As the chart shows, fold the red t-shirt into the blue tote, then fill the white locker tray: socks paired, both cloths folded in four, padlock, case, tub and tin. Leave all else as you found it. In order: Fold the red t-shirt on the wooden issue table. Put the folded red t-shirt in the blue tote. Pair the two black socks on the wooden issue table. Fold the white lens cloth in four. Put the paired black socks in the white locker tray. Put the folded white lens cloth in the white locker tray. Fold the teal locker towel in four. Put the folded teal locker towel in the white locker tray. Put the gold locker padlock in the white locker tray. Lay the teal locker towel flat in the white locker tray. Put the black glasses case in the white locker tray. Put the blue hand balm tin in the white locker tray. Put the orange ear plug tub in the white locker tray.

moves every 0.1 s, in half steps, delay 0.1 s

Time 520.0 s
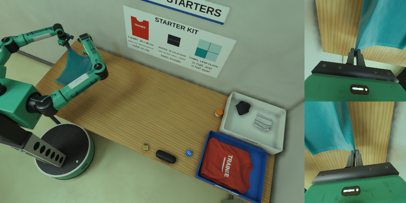C561 R380831540503600506539494592004e418770453 L323831566502600505461506408008e240776517

R511510525508500497500 L510510531508500497500
R511508523506500496500 L511510529508500497500
R507506519506500496500 L508506521
R504504511 L502504514504500497500
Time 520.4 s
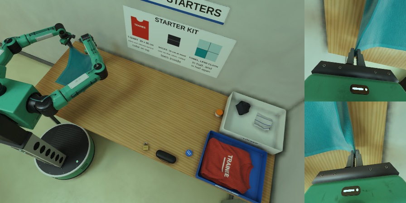C561 R383834546505599510539489591004e417772455 L326834573505599511461512409008e244777516

R500500504 L499500506
R500498500503500499500 L500498500503500499500
L499498497
hold
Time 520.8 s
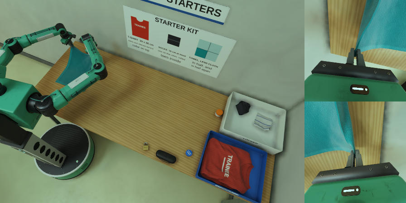C561 R384834548506599512539486591004e417772455 L326835575506599513461514409008e245778516

hold
hold
hold
R494494493 L493492490
R491490487 L489486482
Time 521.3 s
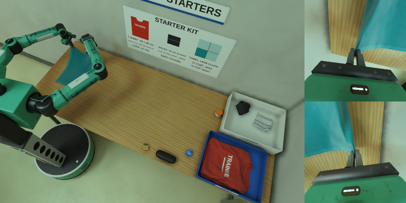C561 R384835547506599513539486591004e417772455 L326835575506599513461514409008e245778516

R488484479503500499500 L484478473e471488504
R484482473504500497500e509490491 L478472466503500499500
R484480468504500497500e510480489 L477468463503500499500
R484478468 L477468460504500497500
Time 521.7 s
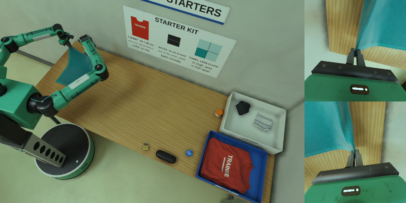C561 R382832543507599514539484591004e419771453 L323830570506599515461516409008e238775517

R482488463503500499500 L476480458
R481486465505500498500 L477480460504500497500
R481492460505500498500 L476488456505500498500
R480496458505500498500 L475494453505500498500
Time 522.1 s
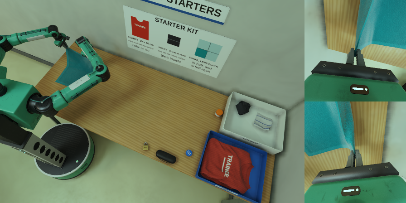C561 R378830536508598517538481590004e422768449 L319826562508598517461519410008e228773518

R479498455507500499500 L476498451505500498500
R479498455508500497500 L475500453505500498500
R479498455506500496500 L475500453504500497500
R478500457506500496500 L475500453504500497500
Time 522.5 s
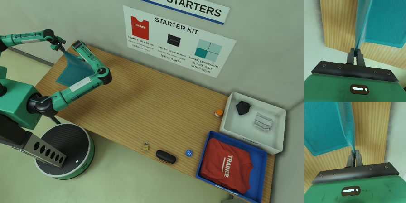C561 R374829527509597522538476589004e426768443 L314826552509597522461524411008e219773518

R479504459505500498500 L476506456505500498500
R481510460508500497500e508498488 L476512456508500497500
R483516461508500497500e508500488 L478518457508500497500
R482518463508500497500e507508490 L479520459506500496500
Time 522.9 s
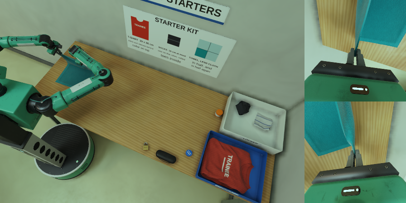C561 R370831519511596526538472588004e429768440 L310828543512596527462529412008e211774517

R482522463508500497500 L479526459506500496500
R483520466509500495500 L479524459506500496500
R484520464509500495500 L480522458508500497500
R482518463509500495500 L479520459508500497500
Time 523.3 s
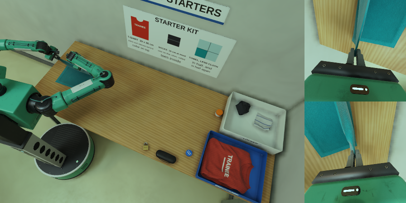C561 R367836511514594531537466586004e430770437 L306833535514594531463534414008e205777516

R482520463508500497500 L479524459508500497500
R484522464508500497500 L481526460506498496500e485512495
R485524466508500497500 L483526461505500498500
R487528467508500497500 L484530464505500498500
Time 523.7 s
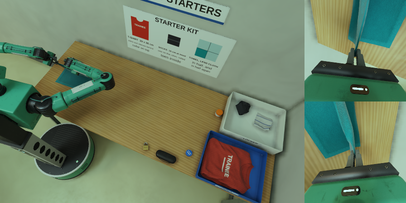C561 R364840504516592537536460584004e431773435 L302838527516592537464540416008e201780515

R488530470506500496500 L483534466505500498500
R488532473506500496500 L485536466505500498500
R486530474506500496500 L485536466505500498500
R488530474505502498500 L486534469505500498500
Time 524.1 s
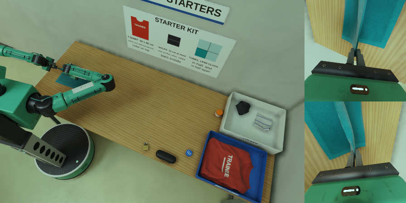C561 R361847498518590541535456583004e432777435 L299846520518590540464544418008e198784514

R490524478505500498500 L489526475504500497500
R494516484 L492516483503500499500
R497506492503500499500 L495506491
L498502495
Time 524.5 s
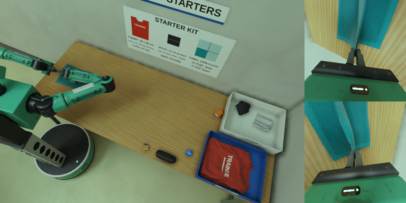C561 R360852495519588543535453581004e431781435 L297851516519588543465547419008e197788513

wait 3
L498498499
hold
R500500500 L497498501
hold
hold
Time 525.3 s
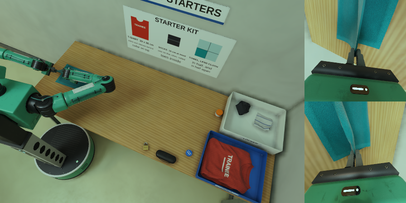C561 R360852495519588543535453581004e431782435 L297851516519588543465547419008e197789513

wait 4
R500500496e499496502 L500504496501500498500
R499504493503500499500e499496502 L500508491
R501510489505500498500e502506496 L499514484503500499500
R500516485 L499516479504500500500
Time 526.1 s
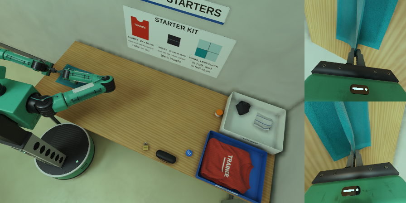C561 R360853494519588544535452581004e431781435 L297852515519588543465547419008e197789513

R501520483505500498500 L498520477505500498500
R501520483505500498500 L498520477
R500520482506500496500 L497522474504500497500
R500520482 L498522475505500498500
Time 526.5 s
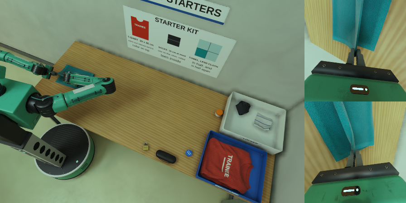C561 R360857491520586546534450579004e432784433 L297856511520587546466550421008e197793512

R500520482505500498500 L498524477505500498500
R500522482505500498500 L498522477505500498500
R500522482506500496500 L496524476
R500522482506500496500 L495522478504500497500e506516496
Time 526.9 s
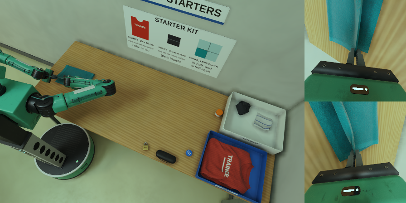C561 R360862487521585549533447578004e432788432 L296862506521584549466554423008e199798511

R498522481505500498500 L494522480505498498500
R497520483505502498500 L496520480505500498500
R497514488 L497516483
R497510492504500497500 L496510489503500499500
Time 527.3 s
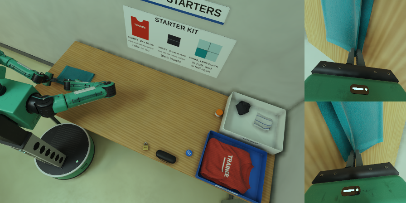C561 R360867484523583552533444576004e432792431 L296866502523582552467557424008e200802510

R498504495 L496506494
hold
L499498497
hold
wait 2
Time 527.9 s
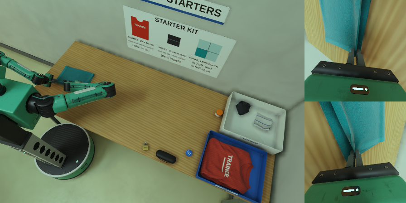C561 R360868483523582552532443575004e431794431 L295868501523582553468557425008e200804510

R500498500502500501509 L500498500
R500496500500500500510 L500498500500500500503
R501496503500500500505e497492505 L501496503
R501496503500500500504 L500494504500500500506
R500494504 L502494505
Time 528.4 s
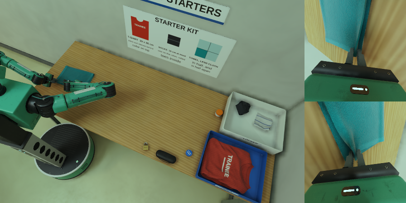C561 R360867484523582552532443575011e431793431 L296867501523582553467557425012e200803510

R500492504500500500510 L500494504500500500506
L501494503
R499494497 L498494499
R496490489 L495492491
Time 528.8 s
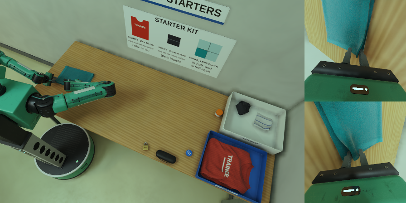C561 R360866485523582552532443575025e431792431 L296866503523582552467557425024e200802510

R491488481 L492490483
R489488475 L490488478
R488488474500500500503 L489488475
R489484477497502501500 L490488480497498501500
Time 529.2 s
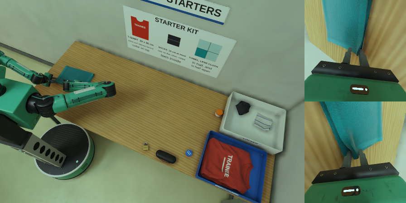C561 R359865482523582552533443575025e432792431 L295865500523582552467557425024e200802510

R493482481496504505505 L492486485493498501503
R498478490489510508500 L494480495488496503500
R504476497482514514504 L496474500481496507500
R504472502481516518500 L497470505476494509500
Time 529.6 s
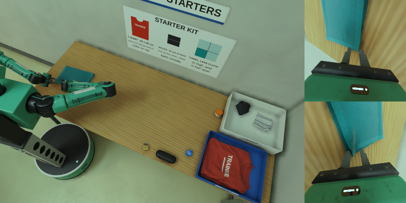C561 R358861478522585548537447576031e432791430 L293862497521585549468553422027e199801510

R505470503480518519503 L498470508474494508500
R505468504479518517500e507468494 L500470509474494508500e498466510
R503470504479518517500e506472496 L498470508475494506503
R501476503484514515500e504478495 L499474506480496504500
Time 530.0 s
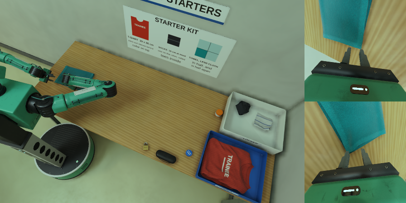C561 R359856479515593533552464577038e434785428 L293856499514593534469536412027e198795512

R500482500489510510500 L499482502488498503500
L500490500495498502500
R501496498499500502503
R501498498500500500500 L498498499500500500500
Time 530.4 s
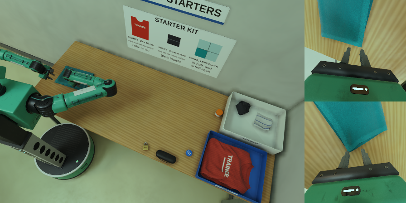C561 R359852479510597524561475575038e435782427 L293852500511596524470526408030e198792513

hold
R498498499
L499500497
hold
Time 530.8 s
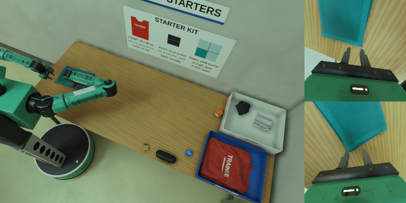C561 R360852479510597523561475575041e435782427 L293852500511597524470526408030e198792513

hold
hold
R495498506500494500500 L498498499498496499500
R493496515498488499500 L498500499498490499503
R490496526496478498500 L498500499496484498500
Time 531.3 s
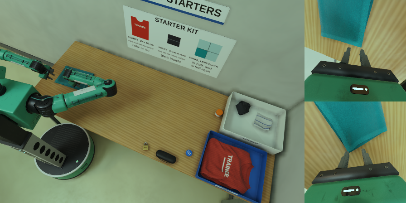C561 R359852480510597523559475577041e435782427 L293852500510597523472525407031e198792513

R486494535495472497500 L499498497495480497500
R483494541493468497500 L499498497494476499500
R485494542494468495503 L497498496494476499500
R485494542494468495500 L497500496495476497500
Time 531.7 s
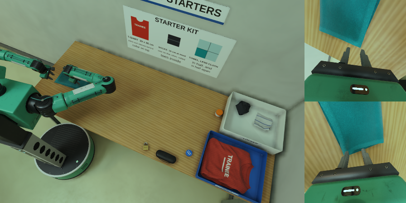C561 R357851488507598520541479588041e433780433 L293852500508597521486522403033e199793512

R484494539495468497500 L500498496495476497504
R483494541495468497500 L500498496495476497500
R485494542495468497500 L499498497495476497500
R485494542493468497500 L499500497495476497500
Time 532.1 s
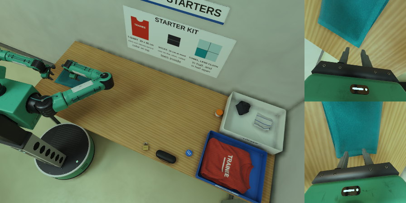C561 R354850497505598517519482597044e429779439 L293852499506598518504518402037e200795512

R486494540493468497503 L499498497493476497503
R486494540495468497500 L500498496493476497500
R486494540495468497500e472486536 L499498497495476497500
R486492540495468497500e473488534 L500498496495476497500
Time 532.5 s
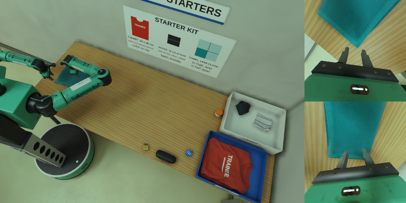C561 R351850506503599513496488599047e424777446 L293852499505599514522513403040e200798512

R485492542495466497503 L500498496494476499504
R486496540493466497500 L500500496494476499500
R484496539493468497500 L501500498495476497500
R476498537495468497500 L501502498495474497500
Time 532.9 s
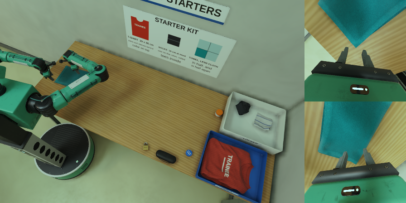C561 R349849515503600508472493596050e418775453 L294852498504599511538509408044e200799511

R465504532496468498500 L501504498495472497500
R456510528498468499500 L503506499496472500500e504506500
R449512525498466499500 L502508501496470500504
R447512524500466500500 L504508502496470500500
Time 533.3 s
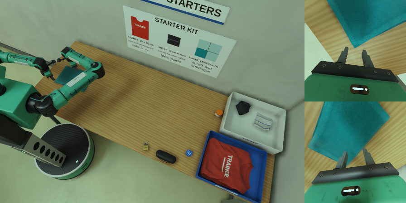C561 R341850522502600505450497587050e411776461 L294853499503600508556505417044e200801511

R447514524500468500500 L502510501496470500500
R449514525498468499500 L504508502497472501500
R447514524498466499503e446506536 L504508502497470501500
R447514524498466499500 L504508502496470500500
